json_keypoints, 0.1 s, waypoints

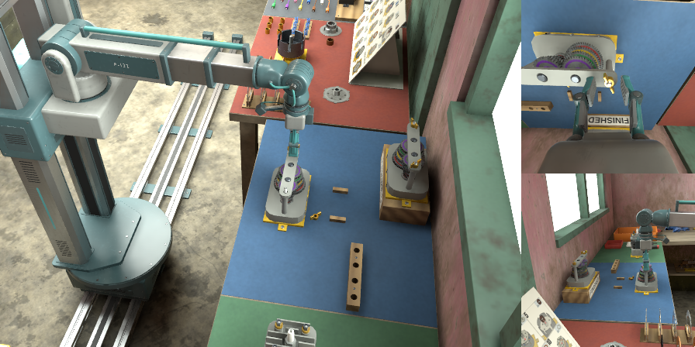R 695 -99 136, 0 0 -100, -7 100 0, 42. Camera 788 -1183 1134, -12 69 -72, 99 17 0
{"arm": {"points": [694.7, -98.8, 255.6, 697.2, -129.7, 135.7, 692.8, -68.2, 135.6]}}

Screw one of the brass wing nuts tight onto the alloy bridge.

{"arm": {"points": [694.3, -96.9, 255.6, 715.3, -119.7, 135.7, 674.1, -73.9, 135.6]}}
